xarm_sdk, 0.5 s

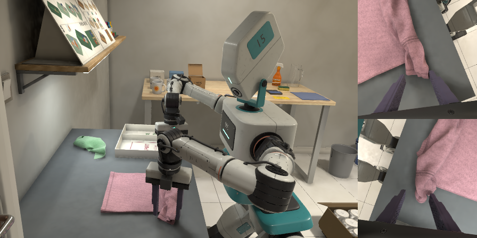R 352 -83 40, 0 11 -99, 98 20 3, 60. L 384 264 40, 0 -11 -99, -96 28 -3, 60. Base. Camera 451 1064 632, -10 -94 -33, -99 9 5
right.set_servo_cartesian([351.8, -82.5, 40.3, 178.4, -6.4, 101.9])
right.set_gripper_position(397)
left.set_servo_cartesian([384.3, 264.4, 39.8, -178.4, -6.2, -106.6])
left.set_gripper_position(398)
base.move(0.0, 0.0, 0.0)

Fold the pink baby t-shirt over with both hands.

right.set_servo_cartesian([347.3, -85.1, 102.4, 178.1, -12.5, 96.7])
left.set_servo_cartesian([374.6, 259.0, 101.3, -177.7, -12.6, -101.7])
